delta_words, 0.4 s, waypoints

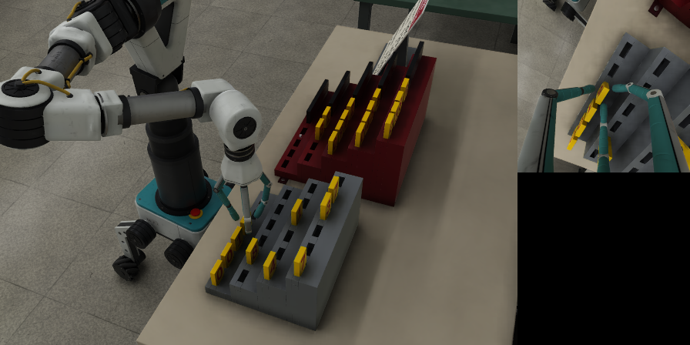R -76 933 812, 0 100 0, 92 0 -40, 39, tips 0 -26 200, 23 13 200, -23 13 200. Base. Camera 1772, -4 70 72, 100 5 0

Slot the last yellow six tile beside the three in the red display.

R down 3 tipaway 0 close 7t500504501i495497500m505497500 B500500500
